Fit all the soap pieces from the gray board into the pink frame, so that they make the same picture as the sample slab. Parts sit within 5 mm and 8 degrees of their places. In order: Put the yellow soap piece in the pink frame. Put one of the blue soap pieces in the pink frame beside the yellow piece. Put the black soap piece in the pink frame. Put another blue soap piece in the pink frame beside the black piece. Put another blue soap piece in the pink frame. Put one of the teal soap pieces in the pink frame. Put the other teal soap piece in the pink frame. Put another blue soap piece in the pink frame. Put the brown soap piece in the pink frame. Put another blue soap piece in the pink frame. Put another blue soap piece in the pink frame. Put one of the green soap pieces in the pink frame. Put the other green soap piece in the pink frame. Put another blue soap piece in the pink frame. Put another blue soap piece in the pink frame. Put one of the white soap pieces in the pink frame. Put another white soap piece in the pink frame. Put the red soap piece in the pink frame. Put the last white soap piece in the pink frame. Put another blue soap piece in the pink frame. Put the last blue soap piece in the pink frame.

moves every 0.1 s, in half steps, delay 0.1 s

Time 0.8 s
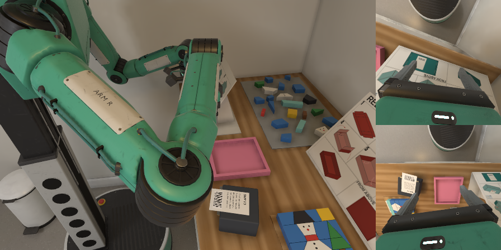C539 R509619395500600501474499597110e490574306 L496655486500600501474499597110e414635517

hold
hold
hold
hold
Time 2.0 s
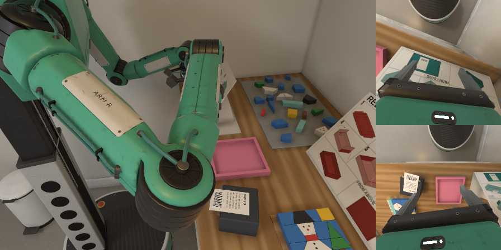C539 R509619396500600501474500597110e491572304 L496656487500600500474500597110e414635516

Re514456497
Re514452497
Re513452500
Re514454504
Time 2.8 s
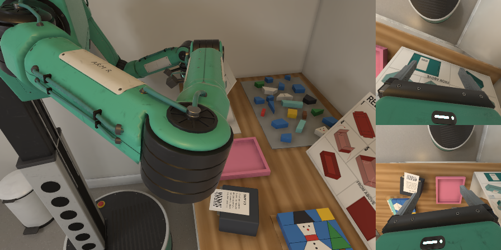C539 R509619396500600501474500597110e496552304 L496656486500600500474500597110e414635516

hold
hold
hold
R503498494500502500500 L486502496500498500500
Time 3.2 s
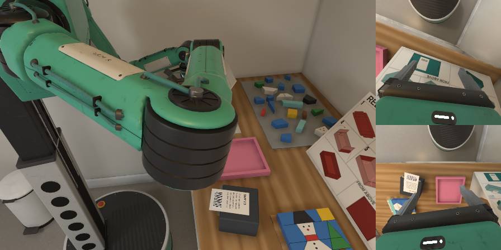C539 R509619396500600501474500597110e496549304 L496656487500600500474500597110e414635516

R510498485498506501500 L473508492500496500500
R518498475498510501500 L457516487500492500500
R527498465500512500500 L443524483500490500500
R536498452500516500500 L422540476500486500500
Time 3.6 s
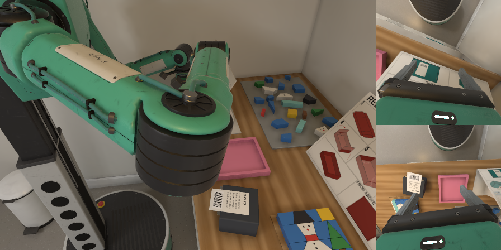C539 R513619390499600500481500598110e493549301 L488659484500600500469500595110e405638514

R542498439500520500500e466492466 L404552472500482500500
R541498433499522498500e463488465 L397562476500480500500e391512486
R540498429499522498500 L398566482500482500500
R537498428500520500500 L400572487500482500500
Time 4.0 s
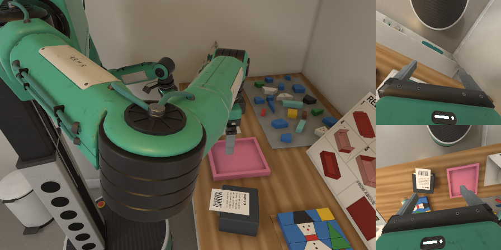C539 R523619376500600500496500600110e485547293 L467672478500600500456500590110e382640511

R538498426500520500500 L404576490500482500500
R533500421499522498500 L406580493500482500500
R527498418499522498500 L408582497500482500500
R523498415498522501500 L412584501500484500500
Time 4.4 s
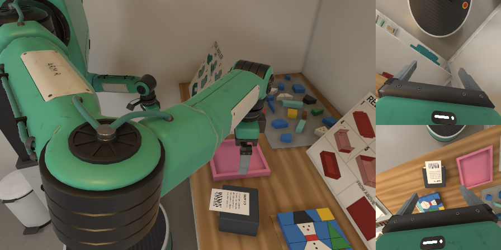C539 R530619359500600501512499599110e475546285 L447690476500600500444500583110e359637510

R520498415498520501500 L414588505500484500500
R519498411499520498500 L418590507500484500500
R513496409499522498500 L419592509500486500500e445474499
R508496408500522500500 L422592512499486498500e454476499
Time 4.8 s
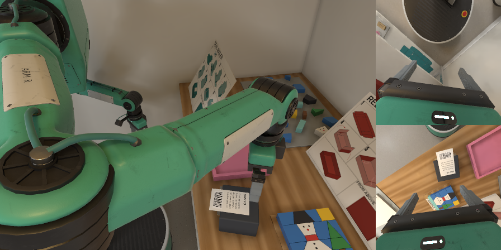C539 R535619339500600500528500596110e465545280 L429710478499600500435499576110e344631509

R505498407500522500500 L423594513499486498500e460482494
R501498404497522499500 L425596517500486500500e470488491
R496498403497520499500 L428596518500486500500e480492488
R491498401500520500500 L429598520500486500500e488494486
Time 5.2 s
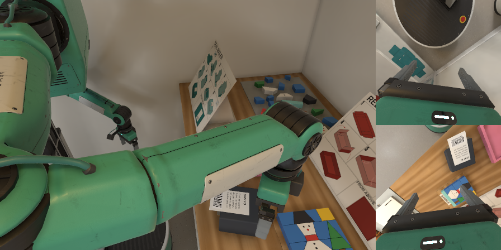C539 R536619318500600500543500590110e455544275 L414731481500600500427500568110e338628507

R487498403500522500500 L432598520500486500500e497500486
R487496416499518498500 L433598522500488500500
R486496435497514499500 L436596525499488498500
R486498453498510501500 L449578523499490498500
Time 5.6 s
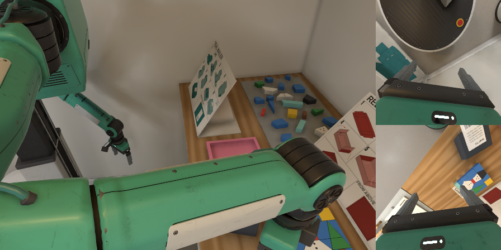C539 R533619299500600500555500584110e447543272 L399753485500600500421500561110e339629503

R489498467500508500500 L461560516500492500500
R493498483 L474542511
L482528509500496500500
L491514505
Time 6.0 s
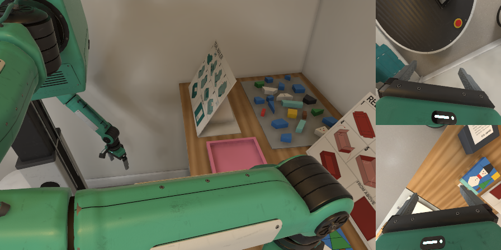C539 R532619294500600501558500582110e444543272 L393763488500600500418500557110e342631501

hold
hold
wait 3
R496494502
hold
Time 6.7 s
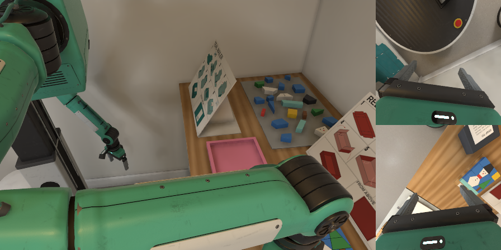C539 R532619295500600500558500582110e444543272 L393764488500600500418500557110e342631501

hold
hold
B501501503
B506503511
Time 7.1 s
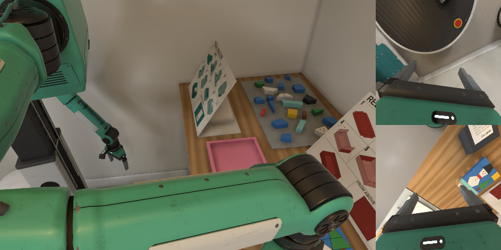C539 R532619295500600500557500582110e445543272 L393764488500600500418500557110e342631501

B512507523
R502498508 B517512535
B523516545
R502496508498500501500 B528519555
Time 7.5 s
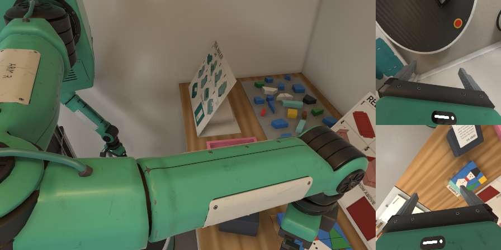C539 R549619316500600501549499587110e465543285 L392764495500600500412500548110e341631503

B531522563
B534525570
L498500501 B536526574
B537527577
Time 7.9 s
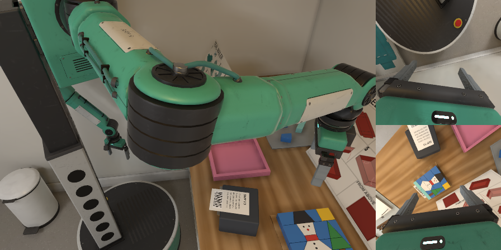C539 R579619366500600500530500595110e502543318 L388764509500600500404500530110e336631506

B538528578
B537527575
B535526572
B532523567
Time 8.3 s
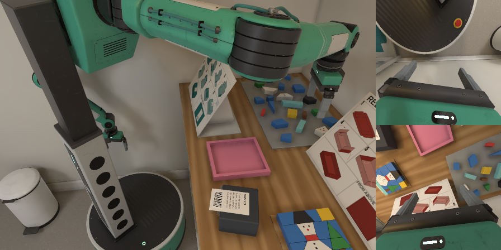C539 R599619428499600500508500600110e535543363 L381764523500600499400500507110e330631509

B529520559
B525517550
B520514539
B514509528
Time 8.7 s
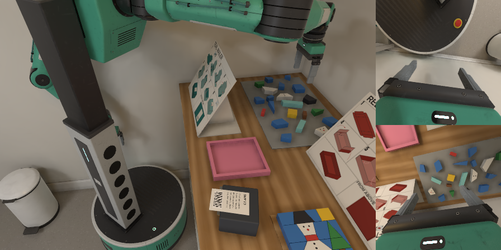C539 R604619467500600500494500600110e549543390 L374764531500600499400500493110e327631509

B507505516
hold
hold
hold
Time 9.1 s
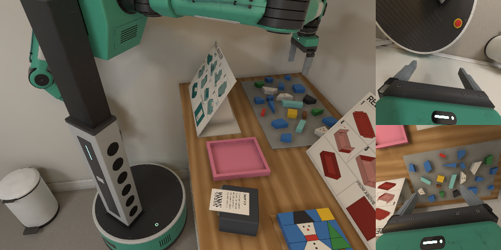C539 R604619478500600500490500599110e553543403 L372764532500600500401500489110e326631509

hold
hold
hold
hold
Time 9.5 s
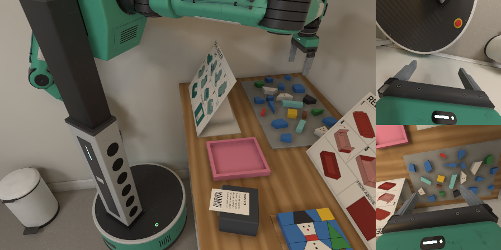C539 R604619478500600500490500599110e553543403 L372764533500600499401500489110e326631509

hold
hold
R497506499e500508500 L500508500e500508500
R496520502e500522500 L498522501e500522500
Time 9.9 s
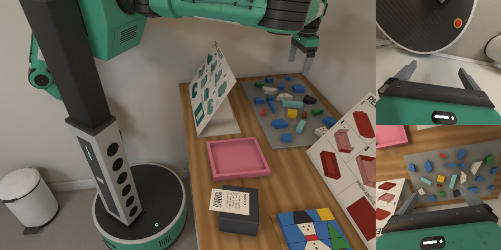C539 R604620478500600500490500599110e553543403 L372765532500600500401500489110e326632509

R496536502e501536502 L498538501e502536499
R497546499e501542502 L497550499e507544501
R497548499e501542502 L500550500e508546502
R497542499e501542502 L500544500e503542501
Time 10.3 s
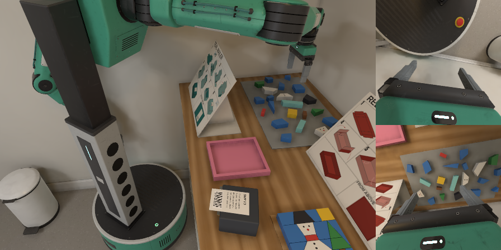C539 R604629478500600500490500599110e554552403 L372774533500600500401500489110e327641510

R497538499e500542500 L497540499e497540499
R497536499e500542500 L497540499e497540499
R497534499e500542500 L498538501e497540499
R497526499e498540496 L500528500e490536494
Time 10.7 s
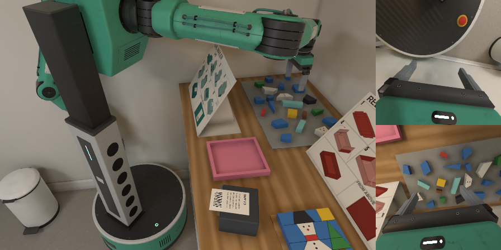C539 R604637478500600500490500599110e554559403 L372782533500600500401500489110e327648510

Re499524498
hold
L498500501
hold
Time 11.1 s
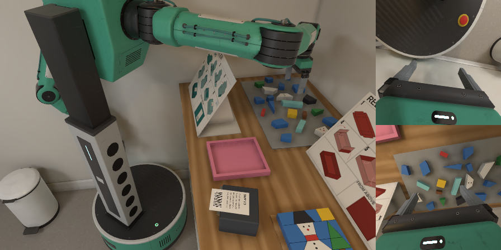C539 R604640478500600500490500599110e553564403 L372785533500600500401500489110e325652509

hold
R500542500500506500460
R505586502500514500460
R516602505499528498460
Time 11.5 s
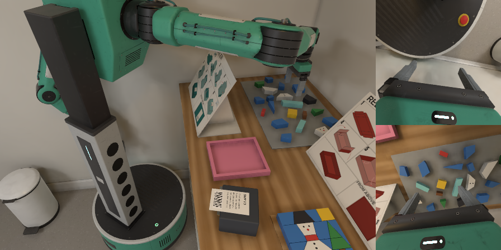C539 R605646478499600500493500600090e554564404 L372785533500600500401500489110e326652509

R524596507499542498469
R525576509501546497500
R523552508501542497500
R514530504502528499500
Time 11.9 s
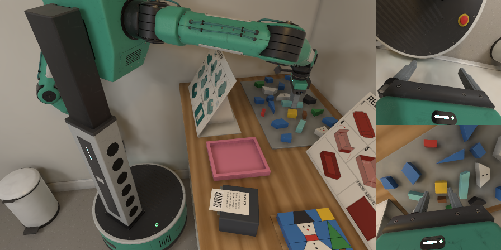C539 R611666480500600500526500597048e560569415 L373785533500600500401500489110e326652509

R507518501500516500500
R503506501
hold
hold
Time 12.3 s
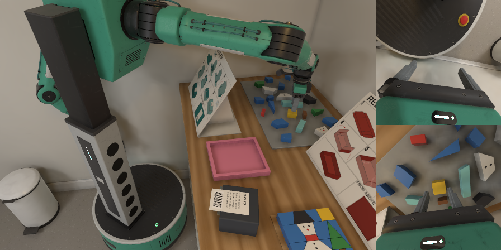C539 R612669481500600500533501594048e561570417 L372785533500600500401500489110e326652509

hold
hold
R498516501502502499500
R500536500e511504521
R500536500e509506522
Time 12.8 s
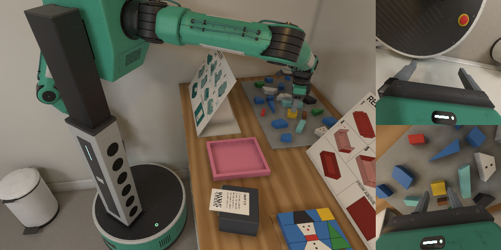C539 R612673481500600500534500594048e562570419 L372785533500600500401500489110e326652509

R501522502
R495512498
R496502497
hold
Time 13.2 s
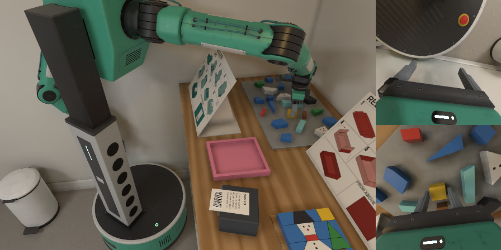C539 R612677481500600500534500594048e563571420 L372785533500600500401500489110e326652509

hold
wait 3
R496496502
hold
hold
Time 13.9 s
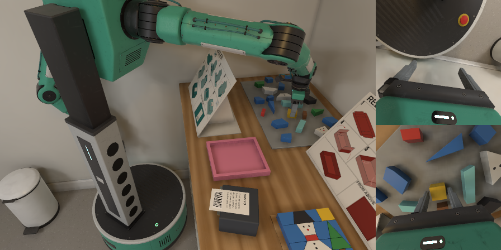C539 R612677481500600500534500594048e563571420 L372785533500600500401500489110e326652509

hold
R497498499500500500484
hold
hold
hold
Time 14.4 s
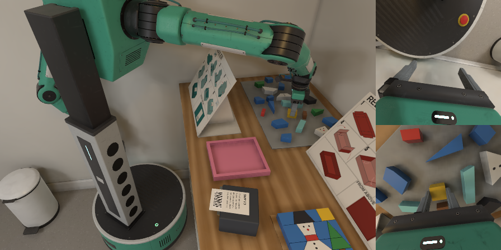C539 R612677481500600500534500594039e563571421 L372785533500600500401500489110e326652509

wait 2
R497460499
R497430499
R495444491500504500500
R490472481500508500500
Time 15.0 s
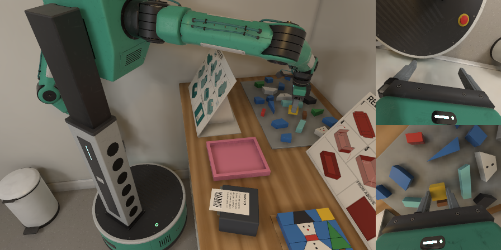C539 R612668481500600500534500594038e561569416 L372785533500600500401500489110e326652509

R479460461500516500500
R469432437500526500500
R449420412500538500500
R433428395500546500500e421470394
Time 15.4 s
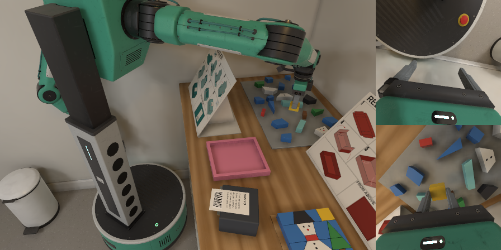C539 R609660473500600500545500589038e556565407 L373785533500600499401500489110e326652509

R421456390498548501500e414476401
R417484395498548501500e410474412
R417498399500546500500e410472423
R415500400500546500500e404470429
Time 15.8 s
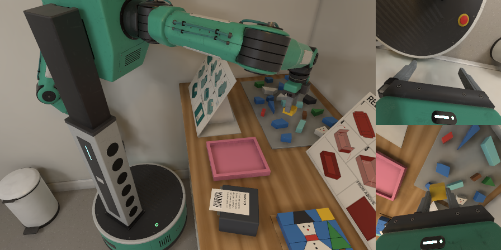C539 R591651447501600500576500565038e532557381 L372785533500600500401500489110e326652509

R411498400501544502500e402470439
R411498400501544502500e396468444
R414510398498544501500e398472452
R418528401498542501500e405480462
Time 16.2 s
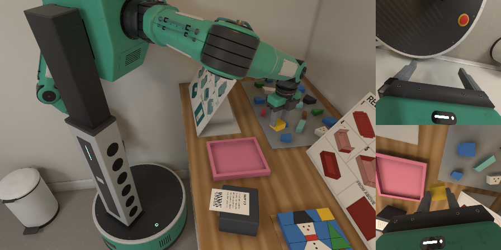C539 R575651428500600501592500540038e515552371 L372785533500600500401500489110e326652509

R434552413500536500500e433492477
R449568430500528500500e461506487
R468554452498518501500e483510493
R478530471498512501500
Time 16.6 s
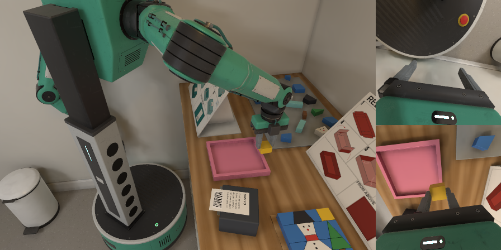C539 R560662409500600501599500514038e500550365 L372785532500600500401500489110e326652509

R488516486
R493512495500502500500
R497506499
hold
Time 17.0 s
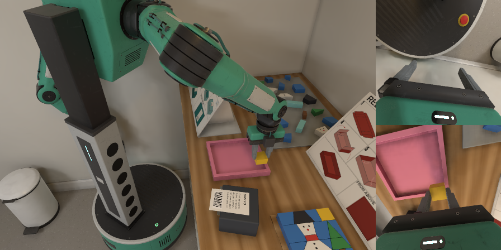C539 R557667404500600500600500509038e499551365 L372785533500600500401500489110e326652509

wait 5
R499498503
hold
R499498503
hold
hold
hold
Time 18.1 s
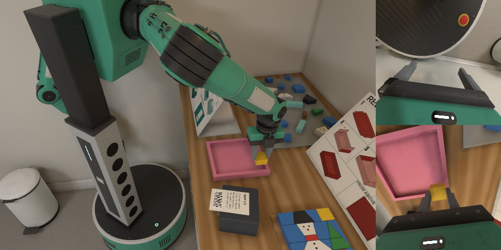C539 R558667404500600500600500509038e499552365 L372785533500600500401500489110e326652509

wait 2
R499514503
R497528504500502500500
R499530503e515520503
R499526503499500498500e510518502
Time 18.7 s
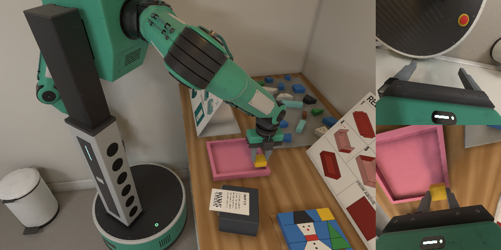C539 R557672405499600500600501508038e501553365 L372785533500600500401500489110e326652509

R500522500e507514501
R500518500
R502512499
R502506499
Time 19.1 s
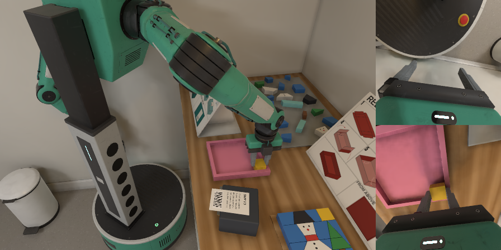C539 R558677404500600500600500508038e504556366 L372785533500600500401500489110e326652509

hold
hold
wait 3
R498500501500500500510
R498500501500500500506
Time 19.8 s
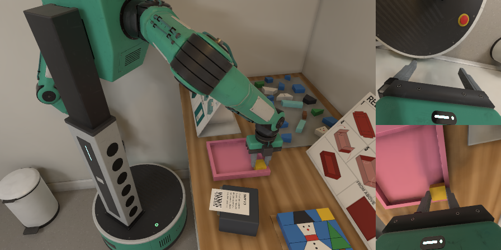C539 R558677404500600500600500508041e504557366 L372785533500600500401500489110e326652509

hold
hold
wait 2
R499478503500500500504
R501460502
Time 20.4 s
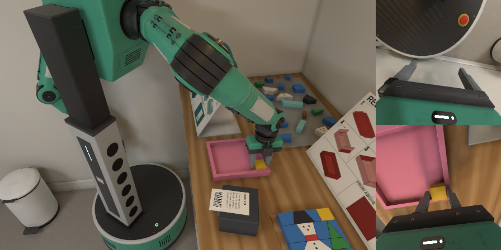C539 R558677404500600500600500508044e504557366 L372785533500600500401500489110e326652509

R506464506500502500500
R513478516500504500500e503500501
R529486534500510500500e524512507
R548486552500516500500e544518515
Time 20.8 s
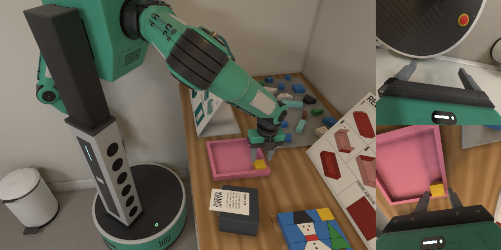C539 R560670406500600500600500505048e504555366 L372785533500600500401500489110e326652509

R567490571498520501500e570522526
R582496586497524499500e588530537
R590498593499526498500e596532549
R586498590500526500500e591530552
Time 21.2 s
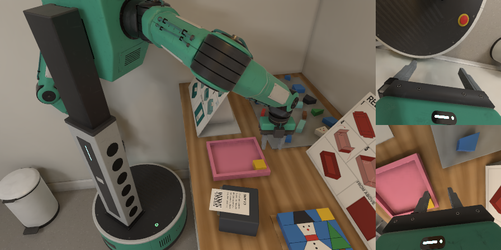C539 R573669420500600500600500492048e516559371 L372785533500600500401500489110e326652509

R573498579500524500500
R558498562499518498500
R538502541501512497500
R522506525501508497500
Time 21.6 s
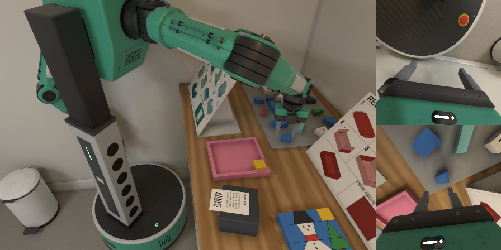C539 R591669438499600500596500474048e536564384 L372785533500600500401500489110e326652509

R511512512
R504512507500502500500
R501506502
R498500501
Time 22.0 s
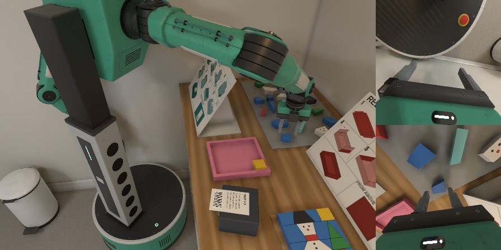C539 R593672440500600500595500470048e539564386 L372785533500600500401500489110e326652509

hold
hold
hold
hold
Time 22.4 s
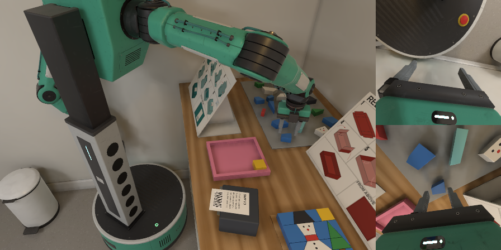C539 R593672440500600500596500470048e539564386 L372785533500600500401500489110e326652509

hold
R497498499
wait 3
R497508499
R497518499
R497522499
